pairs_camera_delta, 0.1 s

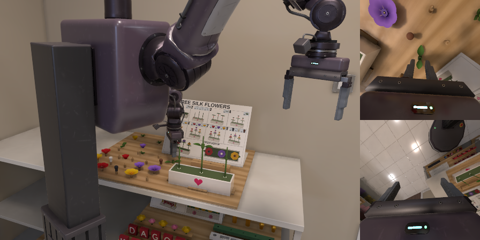R 308 -26 682, -3 96 29, -70 -23 68, 110. L -32 159 1393, -3 96 29, -26 -29 92, 27. Base. Camera 622, 3 -96 -29

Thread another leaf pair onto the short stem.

R: position x=+0 y=+0 z=+0 | L: position x=+0 y=+3 z=+0 grip=-3 | base forward=+0 left=+0 turn_left=+0.0
